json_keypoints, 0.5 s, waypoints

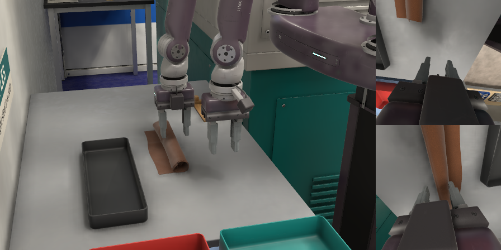R 395 -178 52, 0 1 -100, 99 -15 -1, 50. L 354 34 103, 0 0 -100, -99 15 0, 40. Base. Camera 780 920 608, -33 -85 -42, -93 36 0
{"right": {"points": [395.5, -178.3, 172.2, 360.5, -172.5, 52.3, 429.6, -182.8, 52.0]}, "left": {"points": [353.8, 34.3, 222.9, 323.7, 38.7, 103.0, 383.5, 30.0, 102.9]}, "base": [0.0, 0.0, 0.000]}

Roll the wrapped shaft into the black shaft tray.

{"right": {"points": [341.8, -169.7, 179.0, 306.2, -164.0, 59.3, 375.3, -174.2, 58.6]}, "left": {"points": [353.9, 34.3, 222.9, 323.8, 38.8, 103.0, 383.6, 30.0, 102.9]}, "base": [0.0, -0.1, 0.000]}
